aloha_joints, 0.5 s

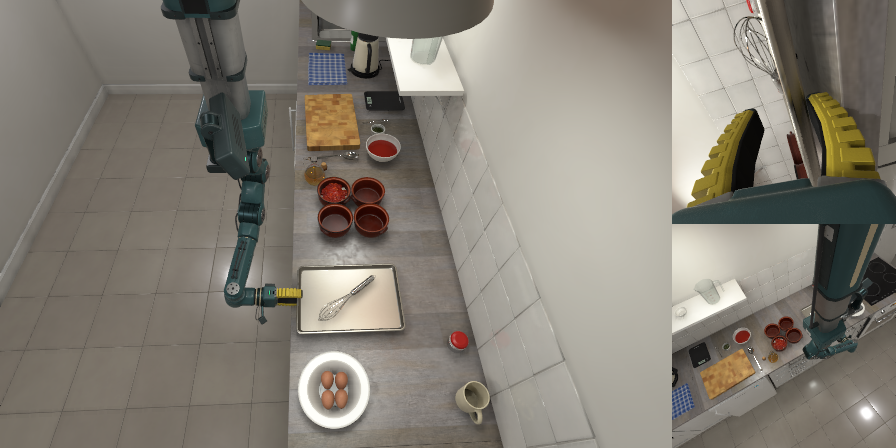R joints 9 -26 58 52 82 -99 -8, 316 169 42, -1 99 -13, 0 -13 -99, 47. Torso joints 397. Base. Camera 867 244 1298, -57 5 -82, 4 100 3
[0.161, -0.449, 1.004, 0.899, 1.424, -1.722, -0.137, 0.52, 0.397, 0.000, 0.000, 0.000]

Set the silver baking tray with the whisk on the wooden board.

[0.130, -0.452, 0.996, 0.897, 1.446, -1.691, -0.142, 0.51, 0.397, 0.000, 0.000, 0.000]
